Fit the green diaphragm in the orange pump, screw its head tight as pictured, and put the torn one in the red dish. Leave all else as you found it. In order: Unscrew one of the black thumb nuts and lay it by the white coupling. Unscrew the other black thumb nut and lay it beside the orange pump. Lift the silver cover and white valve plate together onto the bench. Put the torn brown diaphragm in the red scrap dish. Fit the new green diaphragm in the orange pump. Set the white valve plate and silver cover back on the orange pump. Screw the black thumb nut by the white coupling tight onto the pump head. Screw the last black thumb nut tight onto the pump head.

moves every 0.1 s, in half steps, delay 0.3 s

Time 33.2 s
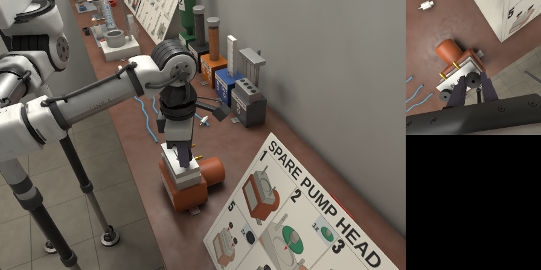C541 R485626377500600500482500402029e400581348

R563510556500602500500e577482516
R553520549500604500500e566486517
R551538545500604500500e560496516
R552556548500602500500e564520516
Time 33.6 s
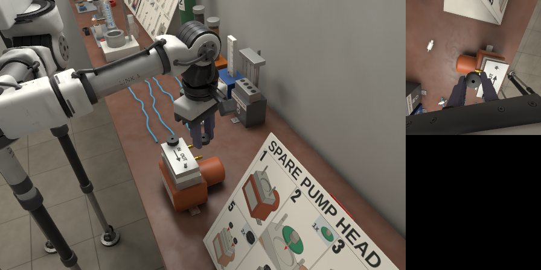C541 R497625389500600500421500439028e415574351

R551568545500594500500e563532518
R549576544500586500500e562536519
R545580542498582499500e560536523
R544582541498582499500e554540522
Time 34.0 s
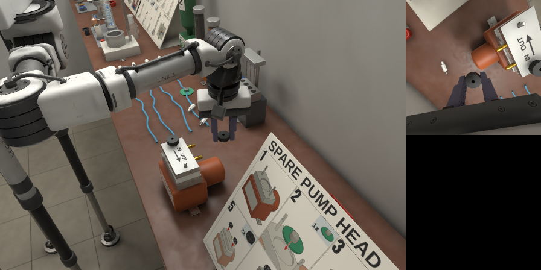C541 R508636399500600500400500509028e429576355

R538578534500584500500e549540524
R530568525500582500500e538532518
R518554517500560500500
R510538510500532500500
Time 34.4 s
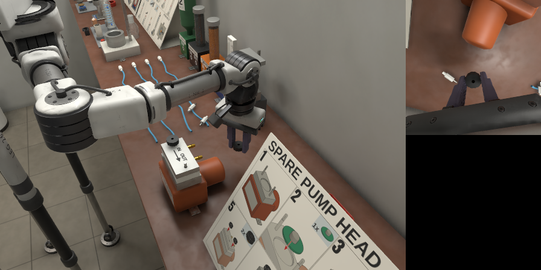C541 R518653408500600500425500566028e442585360

R503536504500514500500
R502526501
R500516500
hold
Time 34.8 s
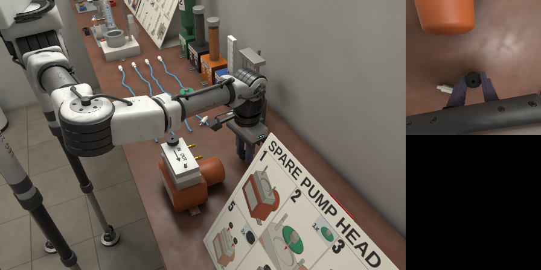C541 R520663410500600500448500585028e445590362

hold
R498502499500500500514
hold
hold
hold
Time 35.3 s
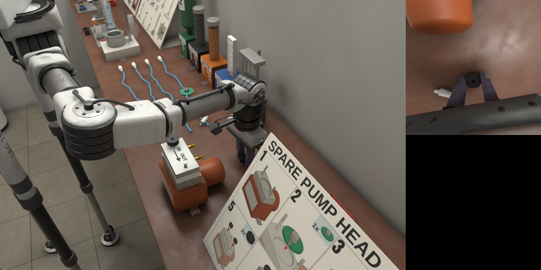C541 R520665410500600500448500585028e445592362

hold
hold
hold
hold
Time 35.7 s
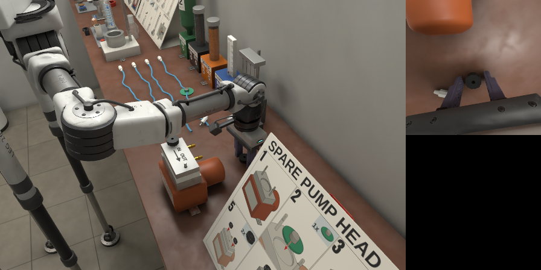C541 R520666410500600500448500586042e445592362

R500482500500516500500
R500464500500536500500e501478498
R494454499500562500500e495472497
R486448497499582502500
R473434490499592502500e475462487
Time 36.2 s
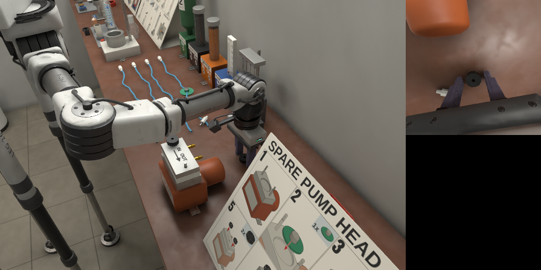C541 R520662410500600500460500592042e445589362

R462422487500594500500e462450482
R451416485500588500500
R446416483499582502500
R442420481501584503500e441448482
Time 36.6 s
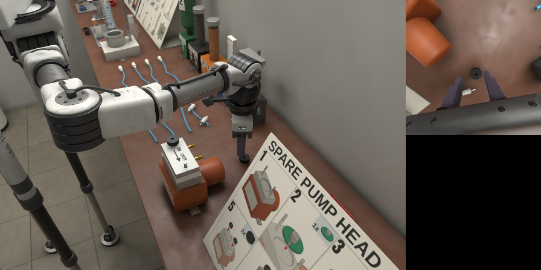C541 R515648408500600500524500597042e439581359

R438424481502590501500e433444485
R433436480499598502500e430446487
R430450479499602502500e425450492
R431468477499604502500e421454494
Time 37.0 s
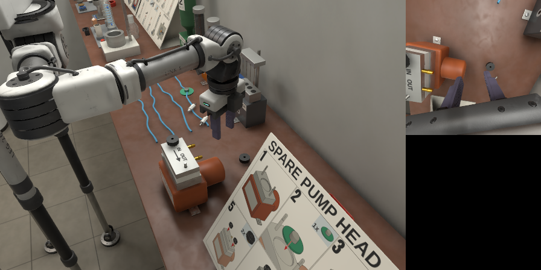C541 R502630404501600500578499563042e426570355

R429484476501602503500e420464496
R426502477502598501500e417472499
R428518478500588500500e418478501
R447532485499560502500
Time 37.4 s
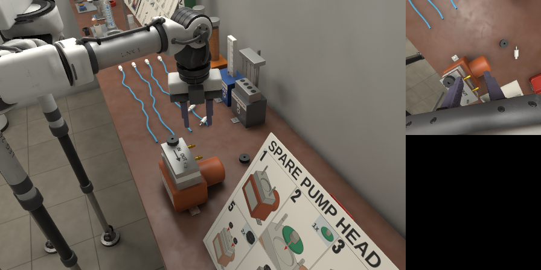C541 R487622399500600500600500491042e409560353

R471540491499530502500
R488540496500512500500
R496534498
R500520500
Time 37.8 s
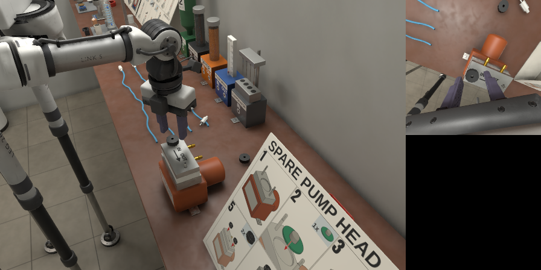C541 R475628396500600500585500447042e396558353

hold
hold
hold
hold
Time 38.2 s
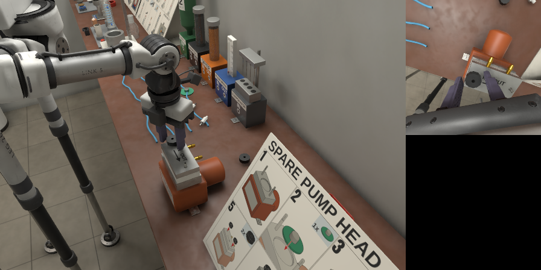C541 R475633395500600500584500446042e396560352

R503500499500500500476
hold
hold
hold
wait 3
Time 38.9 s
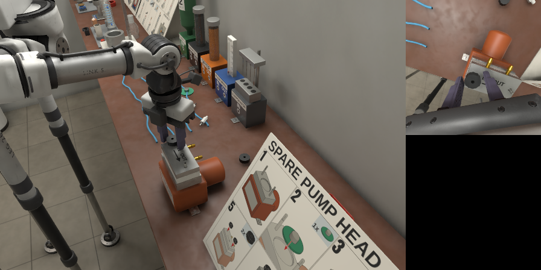C541 R475633395500600500584500446030e397560352

hold
R502500501500484500500
R502500501500464500500
R503500499500442500500e501516494
R501500498500422500500
R500500500503402499500e501526494
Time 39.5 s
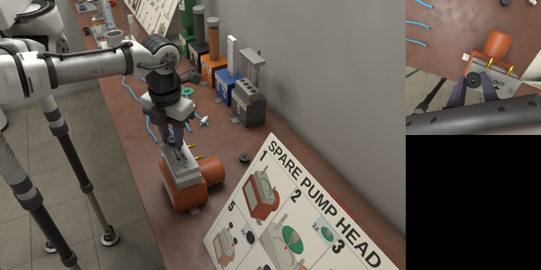C541 R475633395500600500588500453029e397561352

R500500500503388499500
R500500500501382498500e501528494
R500500500501380498500
R500500500501380498500e501532494
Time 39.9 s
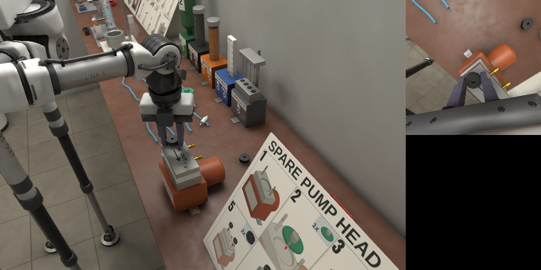C541 R475633395500600500599500514029e397567350

R500500500503380499500
R500500500503380499500e498526495
R500500500503380499500
R500500500503380499500e500526496
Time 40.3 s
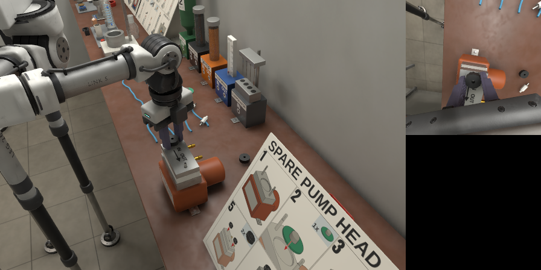C541 R475633396500600499551501586029e398573349

R501500498503382499500
R501500498503382499500e497524496
R501500498503380499500
R501500498503380499500e501524498
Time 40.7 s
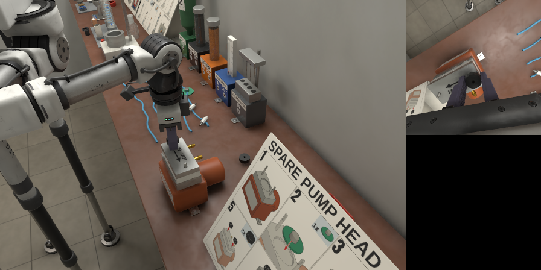C541 R475633396500600499464501593029e399579348

R501500498503380499500
R501500498502382501500e499516497
R501500498500382500500
R502500496500380500500e501516498
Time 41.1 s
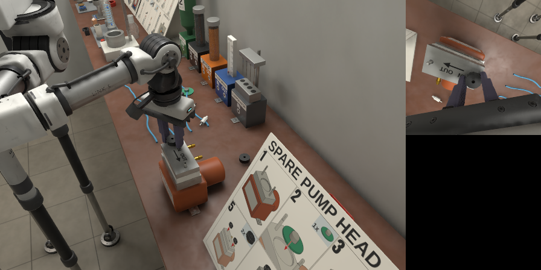C541 R475633396500600500405500531029e399584348

R502500496501380498500
R502500496501380498500e503518499
R502500496501382498500e500506500
R503500499501394498500e497478501
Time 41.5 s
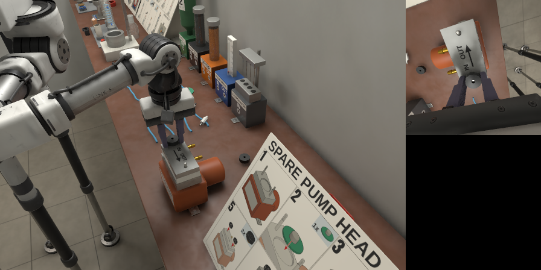C541 R475633396500600500417500445029e400588348

R503500499503410499510e493476501
R503502499503436499509
R503500499501470498500
R501500498501522498500
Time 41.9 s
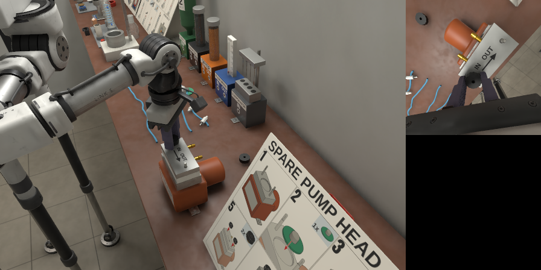C541 R475633396500600499485499401029e399585348

R498500499500570500500e497486501
R500500500499600502500
R502500501499614502500e500480500
R502502501500618500500e495476502
